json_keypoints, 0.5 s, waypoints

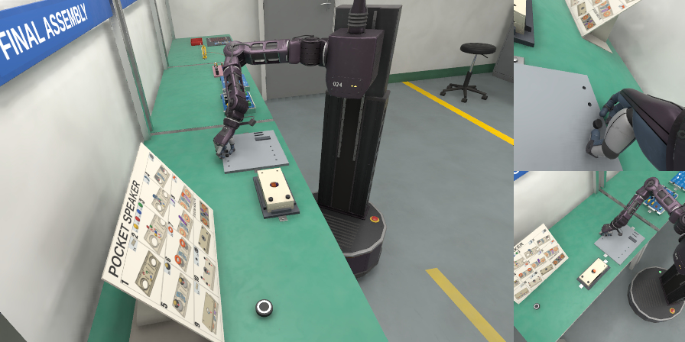R 456 -349 -1, 1 0 -100, 98 -20 1, 14, tips 14 21 90, 14 58 91, 5 36 62, -8 34 56, -18 33 50. Base. Camera 1288 281 624, -71 -42 -56, -48 87 -5
{"arm": {"points": [454.8, -348.4, 118.6, 439.6, -345.1, -1.6, 473.0, -351.9, -1.2], "thumb": [13.7, 20.6, 90.5], "index": [14.1, 58.2, 91.3], "middle": [5.2, 36.2, 62.2], "ring": [-7.9, 33.8, 55.7], "little": [-18.1, 32.8, 50.3]}, "base": [0.0, 0.0, 0.000]}

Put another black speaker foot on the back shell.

{"arm": {"points": [456.3, -348.5, 116.1, 440.8, -345.9, -4.0, 472.3, -352.4, -3.9], "thumb": [14.3, 23.1, 90.4], "index": [14.7, 56.0, 91.5], "middle": [5.2, 36.2, 62.3], "ring": [-7.9, 33.8, 55.1], "little": [-18.1, 33.0, 49.6]}, "base": [0.0, -0.1, 0.000]}
